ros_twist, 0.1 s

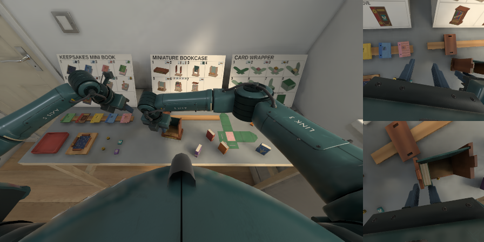R 453 98 71, 21 -5 -98, -23 -97 0, 23. L 503 254 157, 43 -12 -89, -28 -96 -1, 44. Base. Head 0 50. Camera 107 0 541, 65 0 -76, 0 -100 0

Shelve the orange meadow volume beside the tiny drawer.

right_twist: {linear: {x: -0.040, y: 0.010, z: 0.008}, angular: {x: 0.00, y: 0.00, z: 0.00}}
right_gripper: {position: 0.023}
left_twist: {linear: {x: 0.000, y: 0.000, z: 0.000}, angular: {x: 0.00, y: 0.00, z: 0.00}}
left_gripper: {position: 0.044}
cmd_vel: {linear: {x: 0.000, y: 0.000}, angular: {z: 0.00}}
head: {pan: 0.00, tilt: 0.00}
